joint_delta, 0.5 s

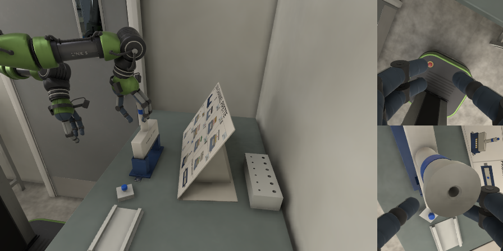R joints -32 42 52 17 -111 45, 603 117 213, 28 -4 -96, 95 -14 28, 44, tips 0 -31 145, 12 30 147, -12 30 146. L joints -18 -21 116 24 -67 122, 365 110 120, 11 12 -99, 37 -93 -8, 26, tips 0 22 145, 12 -21 147, -12 -21 147. Torso joints 826. Base. Camera 862 -497 533, -12 87 -47, 99 14 2

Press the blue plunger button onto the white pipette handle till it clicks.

R555331793552561672500t500501500i500500500m500500500 L500500500500500500499t500500500i500500500m500499500 B500500500
